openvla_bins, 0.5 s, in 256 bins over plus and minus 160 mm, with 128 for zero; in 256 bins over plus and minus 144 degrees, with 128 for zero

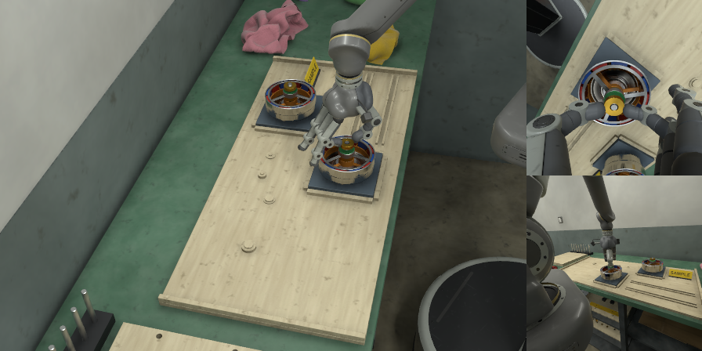R 202 -81 1650, 6 74 67, -95 24 -19, 26, tips 0 -26 158, 30 95 176, 0 23 161, -30 102 174. Camera 1174, -6 -74 -67

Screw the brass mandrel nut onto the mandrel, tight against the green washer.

128 128 128 131 167 164 18 128 128 128 128 128 128 128 128 128 128 128 128
